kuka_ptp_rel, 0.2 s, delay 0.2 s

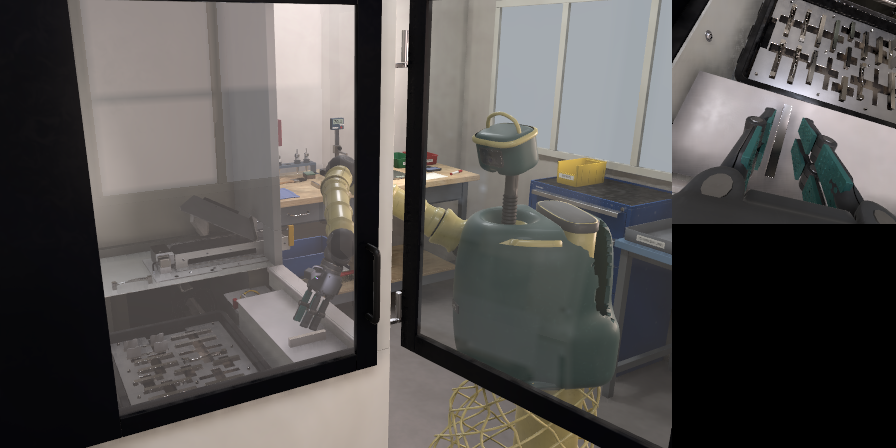R joints 120 19 75 113 86 66 75, 671 155 219, 45 18 -87, 37 -93 0, 33. Torso joints 543. Base. Camera 750 1699 961, -10 -95 -29, -99 11 -1

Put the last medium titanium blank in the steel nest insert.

PTP_REL {A1 -0.84, A2 -0.33, A3 -0.89, A4 -0.01, A5 -1.38, A6 -0.74, A7 0.68}
